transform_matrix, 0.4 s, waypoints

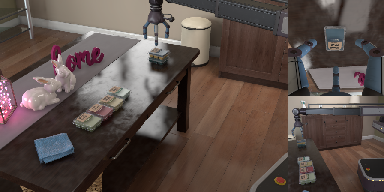R 999 -4 132, 0 0 -100, 27 96 0, 110, tips 0 -63 147, 55 32 147, -54 31 147. Camera -219 1232 822, 63 -58 -51, -69 -72 -3
matrix: -0.964 0.267 0.004 0.999 0.267 0.964 -0.002 -0.004 -0.004 -0.001 -1.000 0.132; gripper: 0.110; thumb: 0.000 -0.063 0.147; index: 0.055 0.032 0.147; middle: -0.054 0.031 0.147

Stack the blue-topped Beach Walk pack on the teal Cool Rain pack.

matrix: -0.964 0.267 0.004 0.999 0.267 0.964 -0.002 -0.004 -0.004 -0.001 -1.000 0.139; middle: -0.054 0.032 0.147
